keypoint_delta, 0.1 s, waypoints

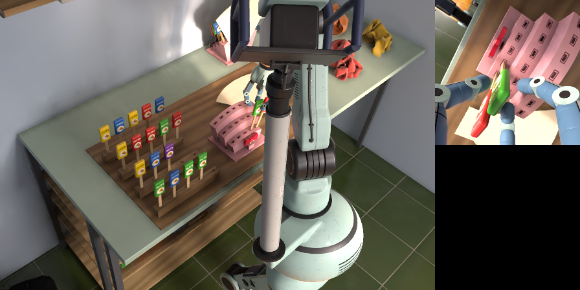R 205 1059 1218, -13 98 -14, -69 1 72, 34, tips 0 -31 146, 19 11 147, -19 11 146. Base. Camera 1242, 4 73 69, 100 -6 0

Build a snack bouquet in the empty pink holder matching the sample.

R500500501503499495498500502t500506500i502501500m497501500 B499500500
